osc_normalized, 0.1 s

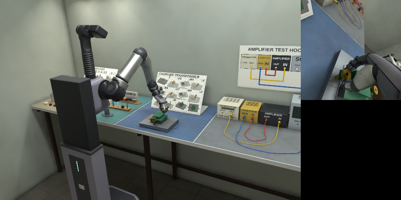R 425 -277 84, -1 0 -100, -32 -95 0, 30, tips 12 18 104, 20 60 105, 6 61 105, -8 34 55. Base. Camera -986 -1073 766, 79 50 -35, 52 -85 -6

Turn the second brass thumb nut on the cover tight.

[0.000, 0.000, 0.000, 0.000, 0.000, 0.101, 0.43, -0.001, 0.016, 0.000, 0.000, -0.012, 0.000, 0.000, -0.016, 0.000, 0.000, 0.000, 0.000, 0.000, 0.000, 0.000]
